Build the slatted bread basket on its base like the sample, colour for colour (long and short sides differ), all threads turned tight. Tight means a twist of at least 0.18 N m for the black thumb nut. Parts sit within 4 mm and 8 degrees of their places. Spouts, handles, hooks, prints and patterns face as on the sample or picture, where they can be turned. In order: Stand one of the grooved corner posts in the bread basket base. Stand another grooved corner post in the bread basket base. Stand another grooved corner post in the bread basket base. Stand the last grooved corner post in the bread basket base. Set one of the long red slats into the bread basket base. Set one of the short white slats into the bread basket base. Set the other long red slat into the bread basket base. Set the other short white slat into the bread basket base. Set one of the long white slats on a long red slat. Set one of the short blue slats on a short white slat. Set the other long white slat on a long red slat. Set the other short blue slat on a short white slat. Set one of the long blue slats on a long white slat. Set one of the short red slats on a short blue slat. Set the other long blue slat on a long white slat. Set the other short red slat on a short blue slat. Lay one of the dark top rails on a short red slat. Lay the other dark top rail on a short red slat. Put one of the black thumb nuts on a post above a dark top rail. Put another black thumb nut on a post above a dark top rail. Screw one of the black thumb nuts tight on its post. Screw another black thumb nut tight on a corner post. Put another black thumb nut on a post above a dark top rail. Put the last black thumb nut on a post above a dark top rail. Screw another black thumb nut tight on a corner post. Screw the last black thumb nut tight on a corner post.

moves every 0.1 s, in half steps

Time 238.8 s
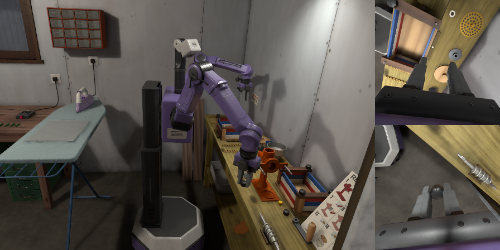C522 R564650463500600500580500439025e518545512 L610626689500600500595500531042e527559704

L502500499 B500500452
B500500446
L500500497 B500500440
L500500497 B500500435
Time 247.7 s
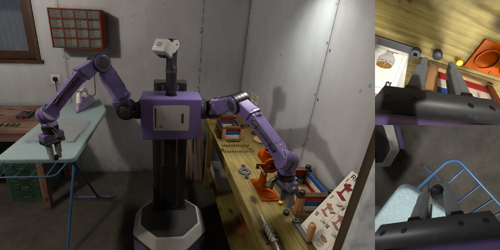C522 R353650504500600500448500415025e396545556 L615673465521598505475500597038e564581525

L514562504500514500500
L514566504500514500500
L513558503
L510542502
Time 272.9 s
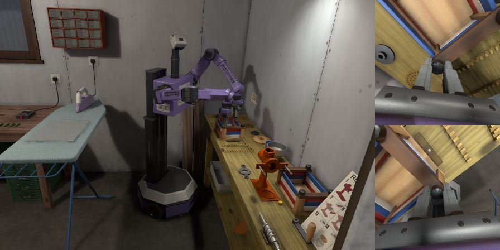C522 R573661651500600500458500409025e509592598 L600661706500600500430500571024e550551746

R500500500500460500500 L500502500500460500500
R500500500500532500500 L500502500500530500500
R500500500500590500500e499474508 L501502502500588500500
R500500500500630500500 L501502502500624500500
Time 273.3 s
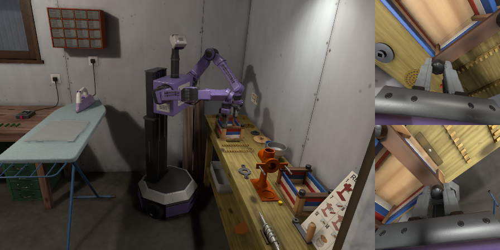C522 R573661651500600500452500412025e509593598 L600661706500600500434500575024e550551745

R500500500500646500500 L501502502500640500500
R500500500500652500500e497448521 L500502500500646500500e545522569
R500500500500652500500 L500502500500648500500
R500500500500652500500e496450524 L500502500500648500500
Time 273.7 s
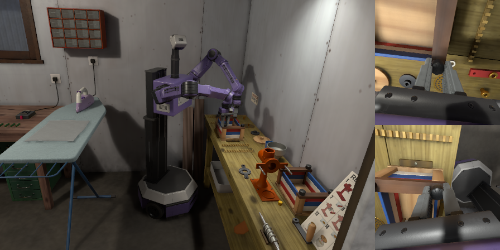C522 R573661651500600500406500465025e509585601 L600661706500600500496500600024e557554755

R500500500500652500500 L500502500500646500500
R500500500500652500500e497450531 L500502500500646500500
R500500500500652500500 L500502500500646500500
R500500500500652500500e496448539 L500502500500648500500e540548560
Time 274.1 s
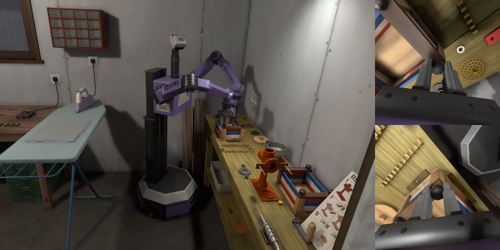C522 R573661651500600500416500554025e508577605 L600661706500600500576500565024e563559765

R500500500500652500500 L500502500500648500500
R500500500500654500500e499448548 L500502500500648500500
R502500499500654500500 L500502500500646500500
R502500499498654501500e498452557 L500502500500646500500e530554545
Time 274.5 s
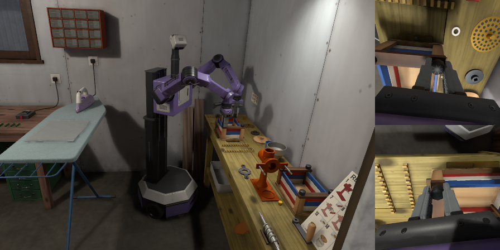C522 R572661651500600500484500599025e508568613 L600661706500600500600500491024e569567773

R502500499498652501500 L500502500499646498500
R502500499498652501500e499458564 L500502500499646498500
R502500499498652501500 L501502502499646498500
R502500499498652501500 L501502502499646498500
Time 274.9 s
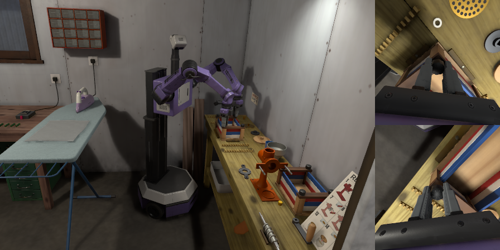C522 R573661651500600500562500578025e508561623 L600661706500600500563500422024e573575779

R502500499498652501500e498466575 L501500502499646498500e517550527
R502500499498652501500 L503500500499648498500
R502500499498652501500 L503500500499648498500
R500500497498652501500e499480579 L503500500500648500500
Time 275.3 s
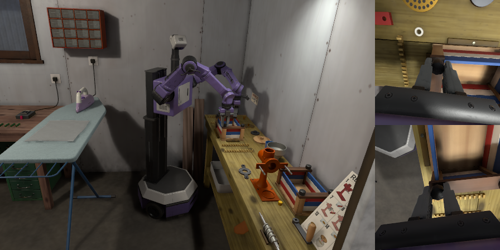C522 R573661651500600501600500507025e507556635 L600661706500600500488500401024e575582782

R500500497498652501500 L503500500500646500500
R500500497498652501500 L500500500500646500500e511544517
R500500497498644501500 L500500500500646500500
R499500498498606501500 L500500500500646500500
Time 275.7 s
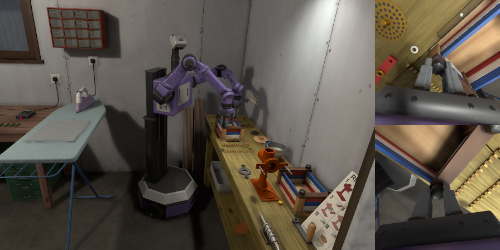C522 R573661651501600501574500432025e507554647 L600661706500600500420500439024e577588784

L501500502500640500500
R499500498498524501500 L503500500500602500500
L503500500500560500500
hold
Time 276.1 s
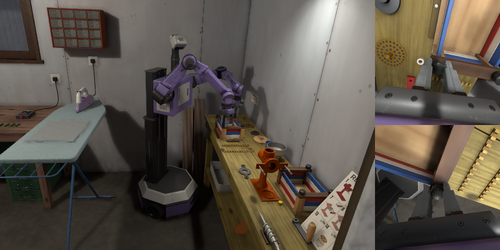C522 R573661651501600500560500420025e507554651 L600661706500600500401500489024e578592786

hold
hold
hold
R500500500500500500500 L500500500
hold
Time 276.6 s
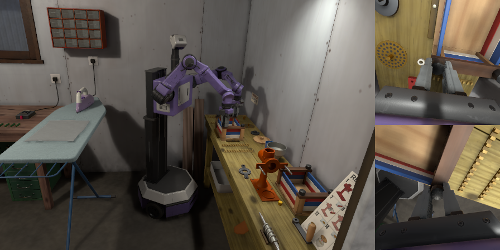C522 R573661651501600500560500420025e507554651 L600661706500600500400500491024e578592786

hold
hold
R500500500498492501510 L500500500500494500510
R499500498498478501509 L503500500500482500509
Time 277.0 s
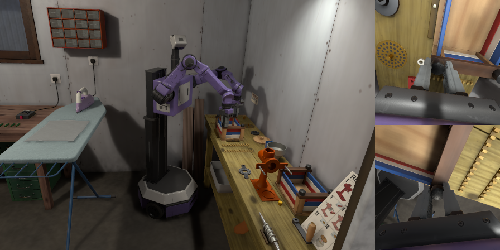C522 R573661651501600500559500420033e507554652 L600661706500600500400500490034e578592786

R497500500498442501500 L502500499498446501500
R497500500500404503500 L500500500498406501500
R497500500501376502500 L499500498500376500500e494472492
R500500500500362500500 L499500498500362500500
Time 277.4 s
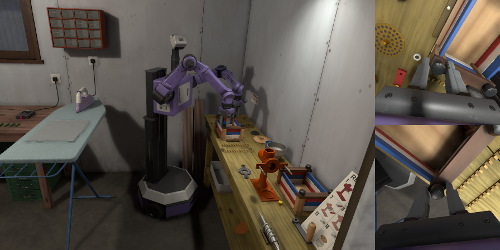C522 R573661651500600500587500450034e507554646 L600661706500600500412500452033e577589785

R500500500500358500500e501512423 L499500498500358500500
R500500500500356500500 L500498500500356500500
R500498500500356500500 L498498501500356500500
R502498499500356500500 L500498500500356500500e489460483
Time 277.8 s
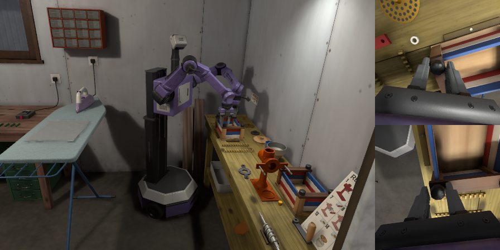C522 R573661651500600500597500526034e507556635 L600661706500600500471500404033e576583783

R500500500500356500500 L500500500500356500500
R500500500500356500500e502534425 L500500500501356502500
R500500500500356500500 L500500500500356500500
R500500500500358500500 L501500502500356500500e482456476
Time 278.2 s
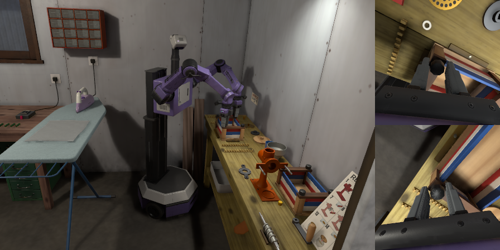C522 R573661651500600500550500587034e508561623 L600661706500600500547500412033e573576780

R500500500500358500500 L500498500500356500500
R500500500501358502500e503548438 L500498500498356501500
R500500500500356500500 L500498500498356501500
R500500500500356500500e503554445 L500500500500356500500e474454462
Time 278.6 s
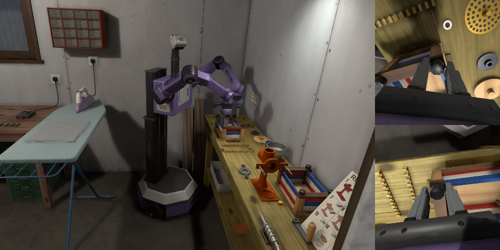C522 R573661651500600500474500597034e508568613 L600661706500600499596500471033e570569775

R502500499500356500500 L500500500501356502500
R499500498500356500500 L500500500501356502500
R500500500500356500500e502552459 L500498500500356500500
R500500500500356500500 L501498502500356500500
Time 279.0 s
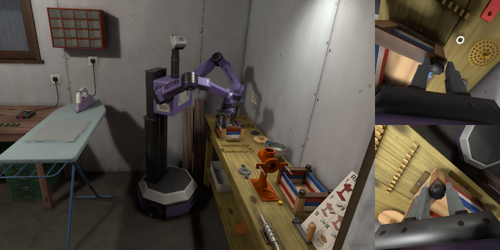C522 R573661651500600500413500550034e508576606 L600661706500600500588500547033e565562768

R500500500500358500500e503554466 L500500500500356500500e465460446
R502500499500358500500 L500500500500356500500
R500500500500358500500e503552472 L500500500500356500500
R500500500500356500500 L500498500500358500500
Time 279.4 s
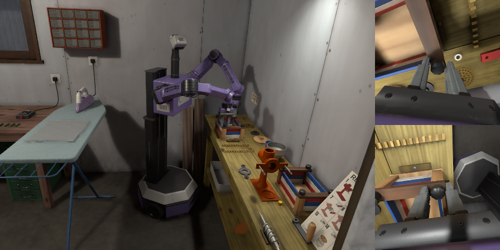C522 R573661651500600500403500475034e509584601 L600661706500600500529500596033e559555759

R500500500500356500500 L500500500500358500500
R500500500500356500500e502552480 L500498500500358500500
R500500500500356500500 L500500500500356500500
R500500500500364500482 L501500502500364500482e464490444
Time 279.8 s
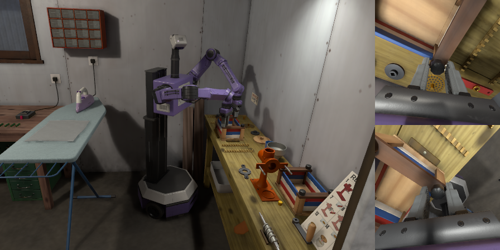C522 R573661651500600500450500414034e509592598 L600661706500600500453500588033e552551748

R500500500500406500500 L500500500500406500500
R500502500500460500500 L500500500500460500475
R500502500500532500500 L500502500500530500500
R500502500500590500500e498474507 L500502500500586500500
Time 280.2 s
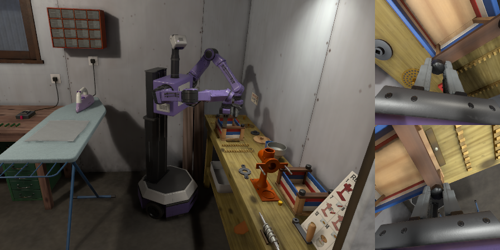C522 R573661651500600499482499402024e510595597 L600661706500600500426500567025e550551744

R500502500500630500500 L500502500500622500500
R500502500500646500500e496456514 L500502500500638500500
R500502500500650500500 L500502500500642500500
R500502500500652500500e497452521 L500502500500644500500e545526569
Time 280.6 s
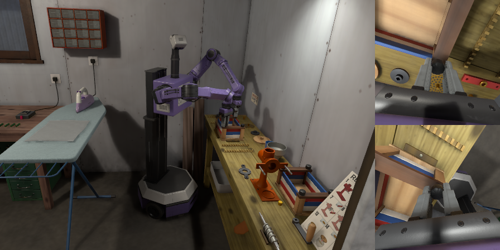C522 R573661651500600500421499439024e509588600 L600661706500600500485500599025e555553752

R500502500500652500500 L500500500498644501500
R500502500499652498500e498450525 L500500500500644500500
R500502500499652498500 L500500500500644500500
R500502500499652498500 L500500500500644500500
